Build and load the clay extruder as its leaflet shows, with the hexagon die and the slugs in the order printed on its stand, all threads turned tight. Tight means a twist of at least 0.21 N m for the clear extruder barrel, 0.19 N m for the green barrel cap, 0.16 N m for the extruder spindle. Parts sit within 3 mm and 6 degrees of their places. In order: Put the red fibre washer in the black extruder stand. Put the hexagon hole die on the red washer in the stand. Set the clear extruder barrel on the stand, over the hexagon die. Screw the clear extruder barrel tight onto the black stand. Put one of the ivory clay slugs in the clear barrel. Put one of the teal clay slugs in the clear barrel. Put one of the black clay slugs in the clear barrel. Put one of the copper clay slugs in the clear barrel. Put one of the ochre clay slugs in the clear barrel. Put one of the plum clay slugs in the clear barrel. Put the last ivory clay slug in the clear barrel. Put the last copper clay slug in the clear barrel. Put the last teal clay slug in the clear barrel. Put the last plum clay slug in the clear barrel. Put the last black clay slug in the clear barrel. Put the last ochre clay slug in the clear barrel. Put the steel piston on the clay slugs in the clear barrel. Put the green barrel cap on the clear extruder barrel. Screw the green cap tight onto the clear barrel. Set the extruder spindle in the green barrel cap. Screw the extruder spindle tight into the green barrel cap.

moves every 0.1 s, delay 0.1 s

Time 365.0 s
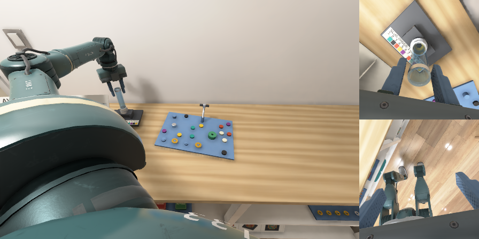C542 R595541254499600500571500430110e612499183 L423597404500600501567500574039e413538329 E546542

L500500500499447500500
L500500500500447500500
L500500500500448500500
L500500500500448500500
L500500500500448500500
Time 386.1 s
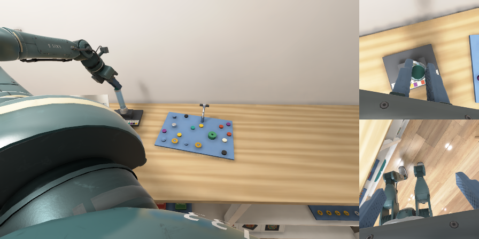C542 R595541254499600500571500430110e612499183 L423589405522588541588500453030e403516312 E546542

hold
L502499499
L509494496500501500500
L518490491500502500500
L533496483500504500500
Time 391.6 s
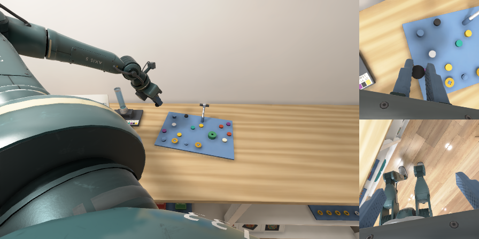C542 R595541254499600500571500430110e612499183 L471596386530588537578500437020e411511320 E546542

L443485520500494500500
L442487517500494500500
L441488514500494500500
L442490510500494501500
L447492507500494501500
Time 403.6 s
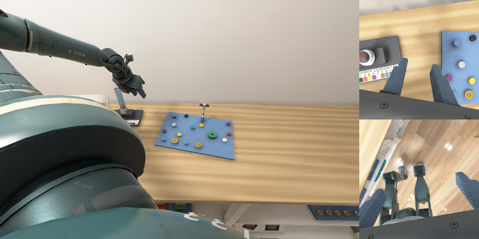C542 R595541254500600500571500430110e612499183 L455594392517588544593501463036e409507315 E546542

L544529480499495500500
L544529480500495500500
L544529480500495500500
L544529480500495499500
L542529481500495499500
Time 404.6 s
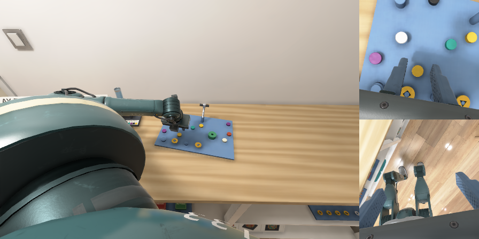C542 R595541254499600500571500430110e612499183 L498627373510588546598500478036e421564330 E546542

hold
L500500500
hold
L500504500
L501509500
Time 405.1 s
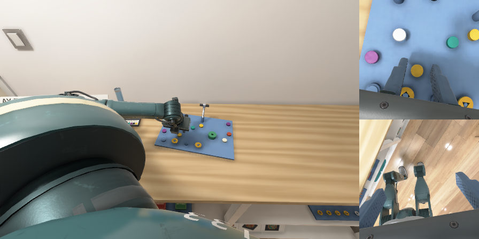C542 R595541254499600500571500430110e612499183 L498628373511588546597500477036e421565330 E546542

L501512500
L501511500
L500508500500500500477
hold
hold
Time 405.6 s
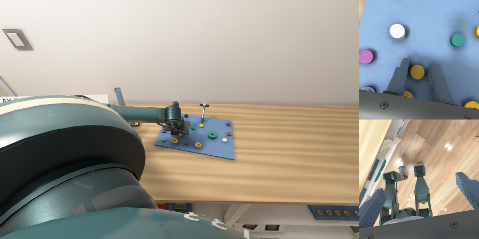C542 R595541254499600500571500430110e612499183 L499633373511588546597500477022e422568329 E546542

hold
hold
hold
L499493500
L499480501500500500490
L491468504
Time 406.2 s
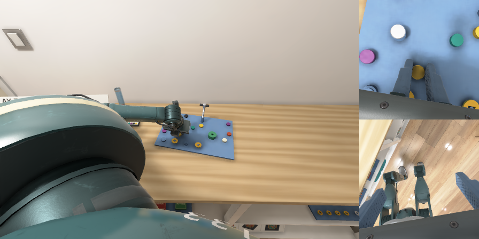C542 R595541254499600500571500430110e612499183 L499631373511588546597500477021e422567329 E546542

L478461508500502500500
L468459511500504500500
L462459512500505500500
L460460513499505500500e489408484
L460461514499505500500e494423476
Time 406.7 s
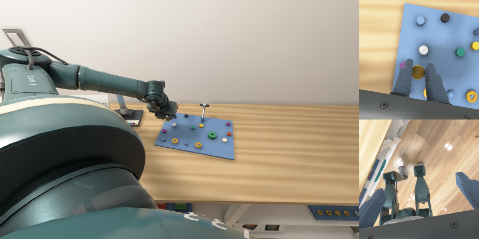C542 R595541254499600500571500430110e612499183 L481607378514588545596500470020e412525326 E546542

L457462516500504500500
L454466516500505500500
L453471517500505500500
L451476517500505500500
L448483518500505501500e481505477
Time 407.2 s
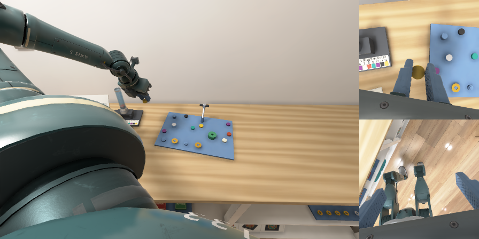C542 R595541254499600500571500430110e612499183 L455589387518588544593500462020e409502310 E546542

L446490518500505501500
L448495518500505500500
L450497517500505500500
L458498514500504501500
L470499510500503501500
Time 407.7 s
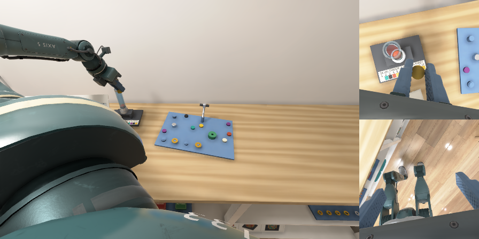C542 R595541254499600500571500430110e612499183 L429585395522588542589499455020e401510304 E546542

L483500506
L493500503
hold
hold
L502500512
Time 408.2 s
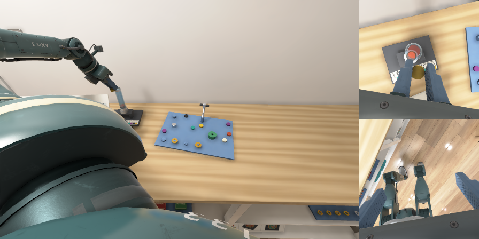C542 R595541254499600500571500430110e612499183 L422585397522588541589500454020e399513304 E546542

L503501523
L504505521
L502507514
L501507506
L501506501
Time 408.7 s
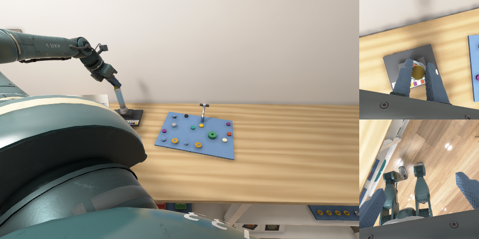C542 R595541254499600500571500430110e612499183 L423588406522588541588500453020e402518312 E546542

L500504500
hold
hold
hold
L500500500500501500510
hold
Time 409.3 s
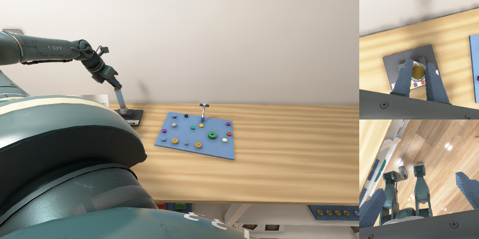C542 R595541254499600500571500430110e612499183 L423589406522588541588500453024e402519312 E546542

hold
hold
L505496500
L513489500
L527489499
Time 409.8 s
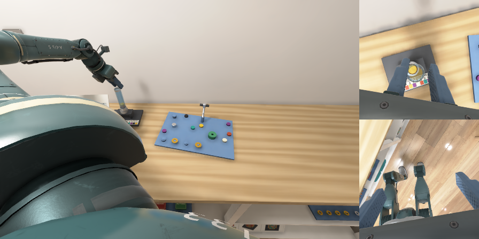C542 R595541254499600500571500430110e612499183 L426586406522588541588500453030e402518312 E546542

L545496499
L557502499
L560503499e510509517
L560503498e510517519
L560503498e512529523
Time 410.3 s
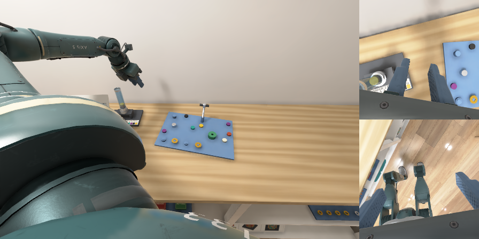C542 R595541254500600500571500430110e612499183 L456586406522588541588500453030e407521320 E546542

L561503499
L561502500
L560503499
L560502499
L561502500
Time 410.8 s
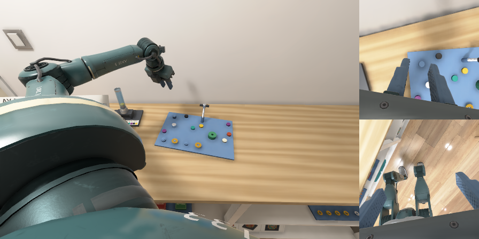C542 R595541254500600500571500430110e612499183 L490588406522588541588500453030e422551335 E546542

L562502499
L561505497
L560508496
L559514494500500500506
L557520491
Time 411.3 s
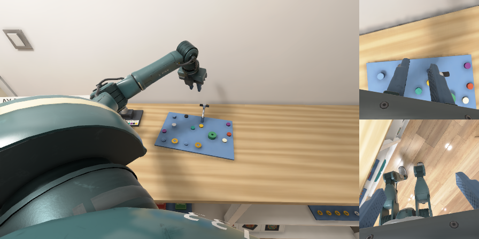C542 R595541254500600500571500430110e612499183 L524592405522589541588500453030e451565343 E546542

L553526489
L549532486
L545537484
L543540483
L540540483
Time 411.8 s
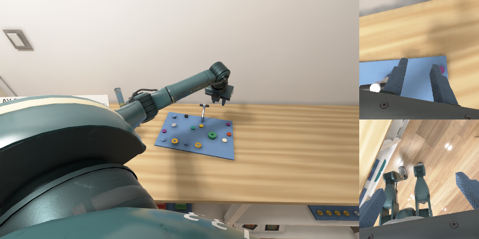C542 R595541254500600500571500430110e612499183 L548608399522589541588500453036e469571342 E546542

L537540484
L527536488
L514529494
L504519499
L500509499
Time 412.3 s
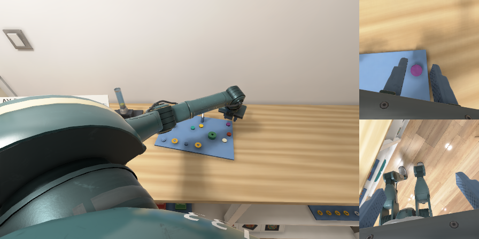C542 R595541254499600500571500430110e612499183 L563627393522588541588500453036e485577335 E546542

hold
hold
hold
L500506501
L500512501500499500500
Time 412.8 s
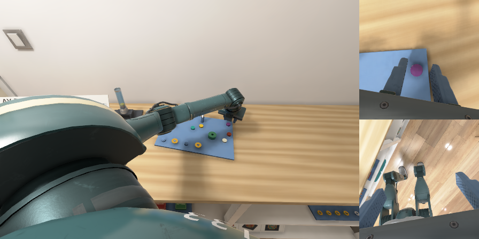C542 R595541254499600500571500430110e612499183 L563629393522588541588500453036e485578335 E546542

L500512501
L500509501500500500477
L500505500
hold
hold
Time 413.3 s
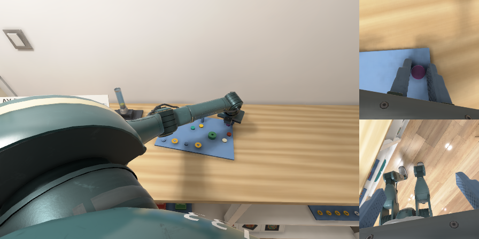C542 R595541254499600500571500430110e612499183 L563633393522588541588500453021e486579334 E546542

hold
hold
L500498500
L499486500500500500490
L495472499
L482463496
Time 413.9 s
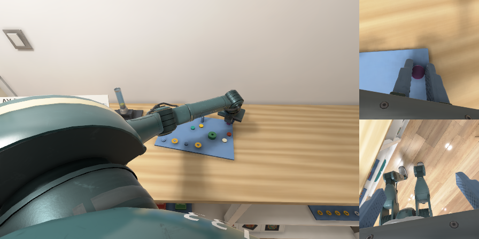C542 R595541254499600500571500430110e612499183 L562627393522588542588500453021e483577336 E546542

L468459493
L459458492
L455460491e455493508
L453462491
L451465492
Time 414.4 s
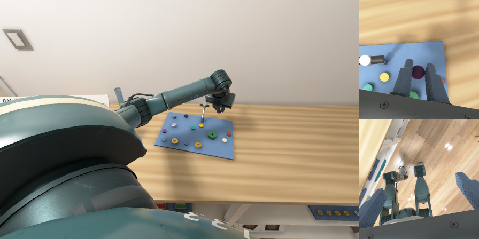C542 R595541254499600500571500430110e612499183 L541604388522588542588500453021e460573341 E546542

L447469495
L444475498
L442482501
L440488504
L439492507
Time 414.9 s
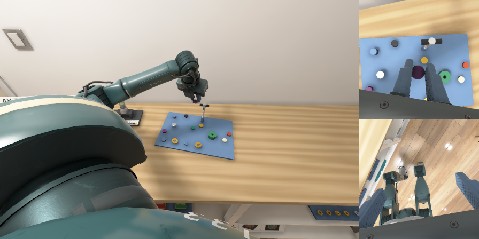C542 R595541254499600500571500430110e612499183 L510591387522588542588500453021e429560337 E546542

L439495508
L441496508
L443495508e469419470
L442495509e481435469
L439495510e486452469
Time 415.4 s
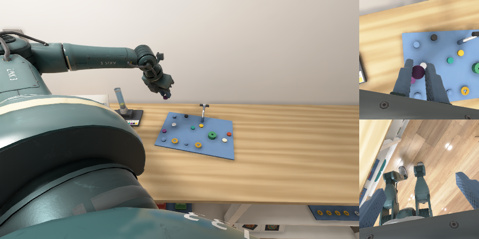C542 R595541254499600500571500430110e612499183 L477589390522588541588500453021e408521322 E546542

L439496510e488467471
L439496509e488481474
L440496509
L440496509
L442497508
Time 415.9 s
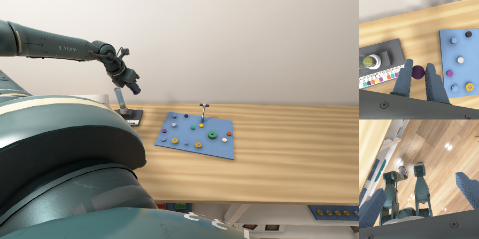C542 R595541254499600500571500430110e612499183 L446586394522588541589500453020e403511310 E546542

L446497508
L458498506
L472498504501501500500
L486499502
hold
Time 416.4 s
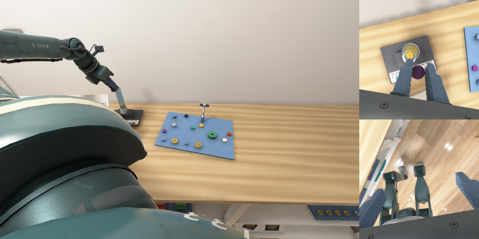C542 R595541254499600500571500430110e612499183 L423585397523588542588500453020e399514304 E546542

hold
hold
L500500500
L500500502
L502500511
L504501521
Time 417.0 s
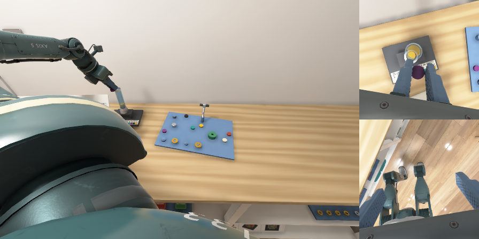C542 R595541254499600500571500430110e612499183 L422585397522588542588500453020e399514304 E546542

L504504521
L502507515
L501507507500499500500
L500506502
L500504500
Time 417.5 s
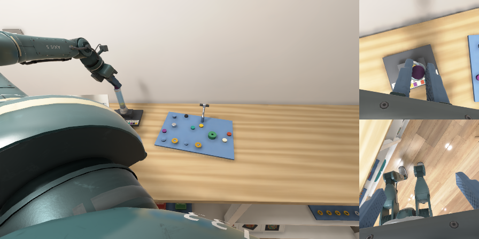C542 R595541254499600500571500430110e612499183 L424588406522588541588500453020e401520311 E546542

hold
hold
hold
L500500500500500500510
hold
hold
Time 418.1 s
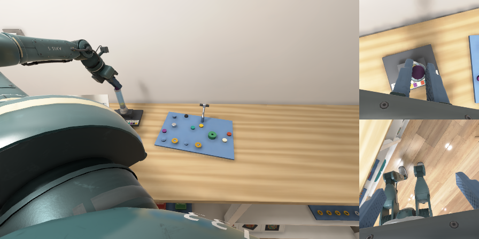C542 R595541254499600500571500430110e612499183 L424589406522588541588500453025e401520311 E546542

hold
L504497499500501500500
L512492496500503500500
L525492491500506500500
L541500485500509500500
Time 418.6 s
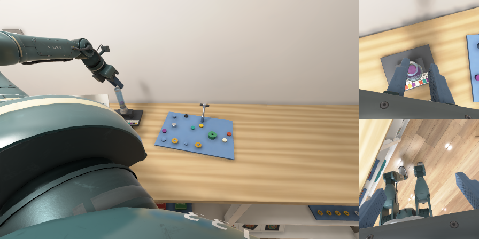C542 R595541254499600500571500430110e612499183 L426587405523588541587500451030e401519311 E546542

L553508482500512500500
L557511481500513500500e503506508
L557512480500513500505
L557514480500513500500
L557516480500513500500
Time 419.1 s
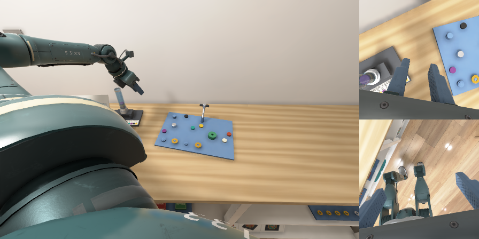C542 R595541254500600500571500430110e612499183 L457592395532588534573500432036e404521316 E546542

L556516480500513500500
L555517480500513500500
L556518480500513499500
L556518480500513499500
L555518480500513500500
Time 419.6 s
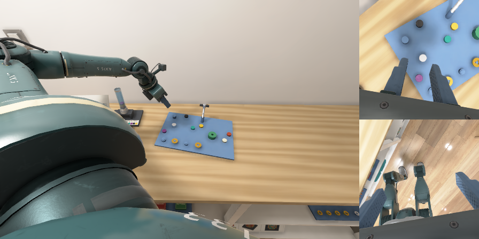C542 R595541254499600500571500430110e612499183 L489601384540588525554500416035e411536327 E546542

L555518480500513500500
L556517481500513500500
L555517481500513500500
L555518480500513499500e539534514
L555518480500513500500e542530512
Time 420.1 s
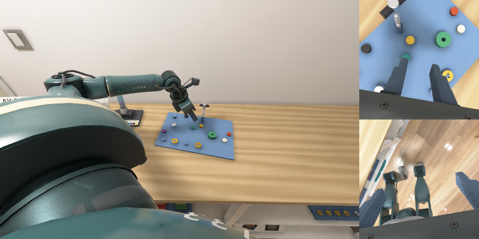C542 R595541254500600500571500430110e612499183 L517610375544588515533500406035e425555336 E546542

L555517480500513500500
L553519480500513500500
L550519481500513500500
L540520485500510499500
L522521492
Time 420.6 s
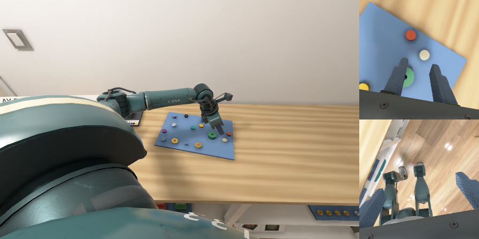C542 R595541254500600500571500430110e612499183 L548621365546589503508500400035e451570341 E546542

L507517497501501500500
L501508499
hold
hold
hold
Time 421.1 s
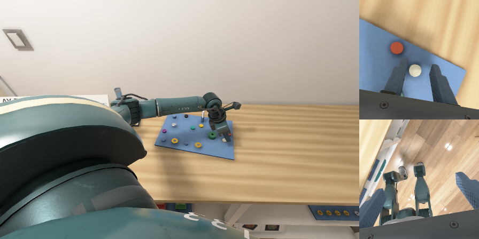C542 R595541254499600500571500430110e612499183 L554628363546589502504500400035e456574340 E546542

L500507502
L500513503
L500513502
L500510501499500500477
L500505500
